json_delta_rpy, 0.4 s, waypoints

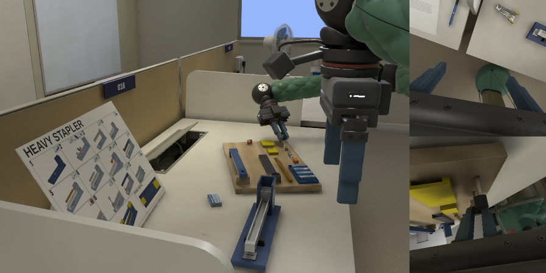R 621 -575 64, -39 68 -62, -89 -45 7, 15. L 589 370 310, 0 0 -100, 0 -100 0, 110. Camera 678 847 500, 16 -94 -30, -99 -16 0

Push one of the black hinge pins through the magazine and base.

{"right": {"position": {"x": 0.2, "y": -0.4, "z": 10.1}, "rotation": {"roll": -0.1, "pitch": -0.1, "yaw": 0.0}, "grip": 0.00}, "left": {"position": {"x": -0.2, "y": 0.0, "z": 0.1}, "rotation": {"roll": -0.1, "pitch": -0.1, "yaw": 0.0}}}
